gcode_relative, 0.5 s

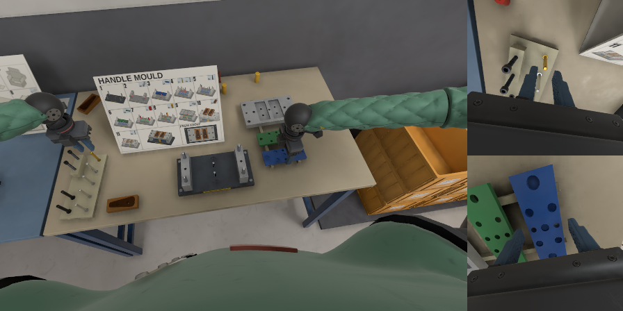R 542 -276 898, 0 0 -100, -100 -3 0, 74. L 638 444 956, 0 0 -100, 0 -100 0, 26. Base. Head -9 60. Camera 128 -9 1655, 49 -8 -87, -15 -99 0

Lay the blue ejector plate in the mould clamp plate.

T1 G91 G1 X0.3 Y0.2 Z-12.5
